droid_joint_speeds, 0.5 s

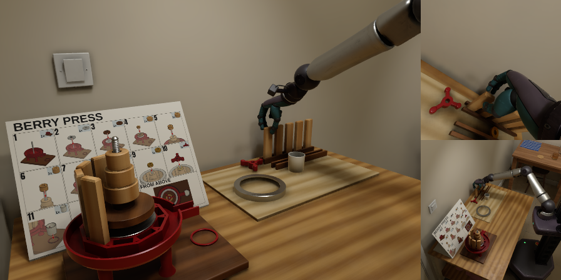R joints 50 64 35 63 -45 15 12, 709 -357 135, 17 -6 -98, 93 -31 18, 26, tips 15 26 124, 24 67 125, 6 67 125, -10 40 66, -21 39 60. Torso joints 694. Base. Camera 187 526 402, 64 -71 -29, -75 -66 -3

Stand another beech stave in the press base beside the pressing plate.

[0.00, 0.00, 0.00, 0.00, 0.00, 0.00, 0.00, 0.83, 0.000, 0.010, 0.000, 0.000, -0.008, 0.000, 0.000, -0.011, 0.000, 0.000, 0.000, 0.000, 0.000, 0.000, 0.000, 0.000, 0.000, 0.000, 0.000]
